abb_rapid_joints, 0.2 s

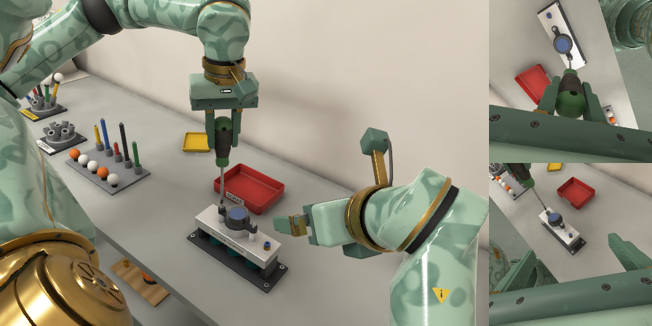R joints 38 66 1 124 -102 100 -52, 418 -259 271, 29 69 -66, 92 -39 0, 110. L joints 125 7 -91 88 -102 114 -76, 427 -27 282, 0 1 -100, -87 50 0, 32. Torso joints 299. Base. Camera 80 -455 614, 57 60 -57, 75 -66 5
T_ROB_R: MoveAbsJ [38.5,65.7,0.6,124.0,-101.9,100.0,-51.6], vmax, fine, tool0;
T_ROB_R: g_MoveTo 109.6;
T_ROB_L: MoveAbsJ [124.9,7.2,-91.5,88.2,-101.9,113.7,-76.0], vmax, fine, tool0;
T_ROB_L: g_MoveTo 31.5;
Set_torso [298.8];
Set_base [0.0,0.0,0.0];

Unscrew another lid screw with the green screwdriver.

T_ROB_R: MoveAbsJ [38.4,65.7,0.7,124.0,-101.9,100.0,-51.6], vmax, fine, tool0;
T_ROB_R: g_MoveTo 110.0;
T_ROB_L: MoveAbsJ [126.0,7.5,-92.8,88.8,-99.9,111.8,-103.3], vmax, fine, tool0;
T_ROB_L: g_MoveTo 0.2;
Set_base [0.1,-0.2,0.0];
